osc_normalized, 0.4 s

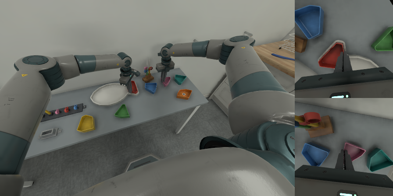R 680 -347 32, 0 0 -100, 1 -100 0, 3. L 650 -60 36, 0 0 -100, -80 60 0, 2. Base. Camera 128 -26 606, 58 -19 -79, -32 -95 0

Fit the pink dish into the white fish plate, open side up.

[-0.039, 0.066, 0.302, 0.002, 0.002, 0.077, 1.00, -0.009, 0.006, 0.121, 0.000, -0.001, 0.010, 0.62, 0.000, 0.000, 0.000]
